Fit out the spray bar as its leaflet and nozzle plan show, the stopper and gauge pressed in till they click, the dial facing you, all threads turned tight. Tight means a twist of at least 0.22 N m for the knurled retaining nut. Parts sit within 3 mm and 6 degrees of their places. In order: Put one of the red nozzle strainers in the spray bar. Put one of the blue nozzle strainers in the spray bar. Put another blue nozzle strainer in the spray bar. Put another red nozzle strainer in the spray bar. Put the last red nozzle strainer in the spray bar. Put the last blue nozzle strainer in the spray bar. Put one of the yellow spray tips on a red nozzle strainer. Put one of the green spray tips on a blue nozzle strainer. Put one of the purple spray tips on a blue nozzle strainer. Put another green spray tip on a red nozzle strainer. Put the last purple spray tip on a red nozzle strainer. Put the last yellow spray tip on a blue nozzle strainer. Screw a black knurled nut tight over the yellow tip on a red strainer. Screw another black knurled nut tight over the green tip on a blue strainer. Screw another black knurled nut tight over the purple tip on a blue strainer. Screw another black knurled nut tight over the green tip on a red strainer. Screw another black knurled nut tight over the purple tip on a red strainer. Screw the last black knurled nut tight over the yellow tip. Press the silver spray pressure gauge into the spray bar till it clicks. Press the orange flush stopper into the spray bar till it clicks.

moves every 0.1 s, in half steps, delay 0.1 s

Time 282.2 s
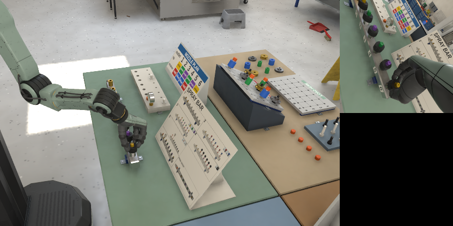C537 R469709475502597476565517574028t519531649i531577650m509579650r487552568e376664502

R503502497500568500500t503526492i497488496m499487495
R503502497498560499500t501509498i499496499m500496499
R503502497498548499500t500499500i500501500m500501500
R501502498497528501500
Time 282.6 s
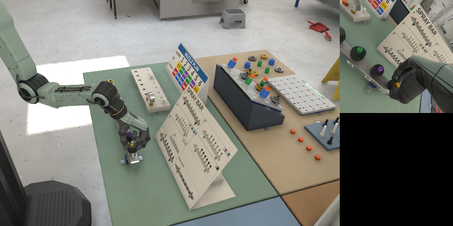C537 R469709475489597478594517528029t518530649i531577650m509579650r487552568e372667507

Ri500501500m500501500
R499500497t501500500i500501500m500501500
R499498497500500500500t501498500i500503500m500503500
Rt501495500i500508500m500506500r500498503
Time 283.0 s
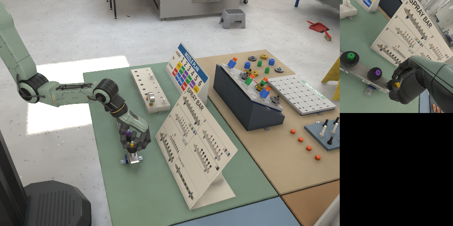C537 R469709475486597479597518516033t518528649i532579650m509581650r487552568e371667508

R500498500t501493500i499511500m500508500r500499506
Rt500496500i499508500m499505500r500499506
R500500500503500497500t500499500i499502500r500499507
R496506494521502485500t500501500r500498505
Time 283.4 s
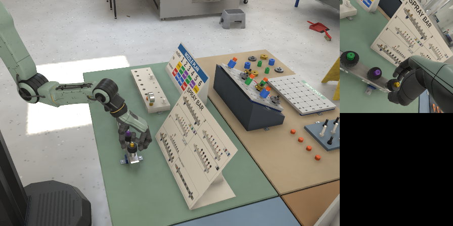C537 R469709474486597479597518516048t519523649i531590650m509589650r487551573e371667508

R491512490539502473500i500498500r500498504
R505510504531502478500r500499502
R523502527513502490500
R537500535r500500501
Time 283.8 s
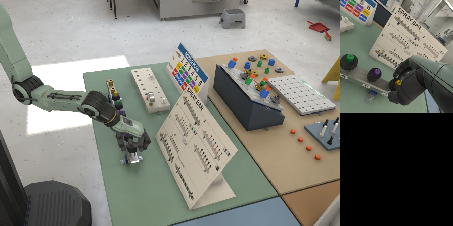C537 R469711475499600499599501517046t519523649i531588650m508589650r487548579e367668506

R544500525
R545500506t500508499
R543500485t497511499
R533500468t494511499
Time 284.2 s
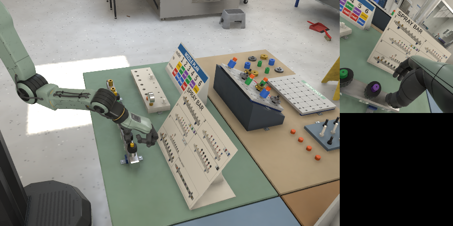C537 R477711481500600500599500516053t524517649i531588650m508589650r487548580e372667506

R519500454t490509499
R497502451t488502499
R475502457t489495500
R460502477t493491501
